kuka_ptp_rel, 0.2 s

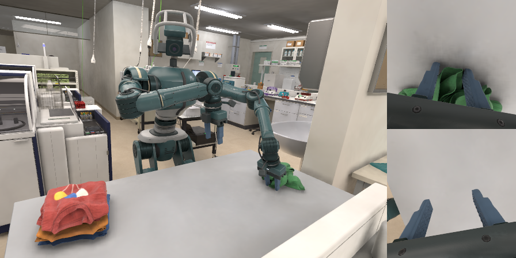R joints 82 22 -73 99 -92 96 -15, 435 -22 1024, 0 16 -99, 100 2 0, 64. L joints 86 15 -125 56 -88 72 -43, 572 226 815, 0 34 -94, -100 -5 -2, 37. Torso joints 414. Base. Camera 1069 -564 1292, -79 55 -27, 55 83 6

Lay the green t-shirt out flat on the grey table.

R: PTP_REL {A1 -0.01, A2 -0.03, A3 -0.01, A4 -0.11, A5 0.00, A6 -0.01, A7 -0.08}
L: PTP_REL {A1 -0.28, A2 -0.21, A3 0.12, A4 -0.63, A5 0.24, A6 0.13, A7 -0.52}
L: GRIP(27.4)
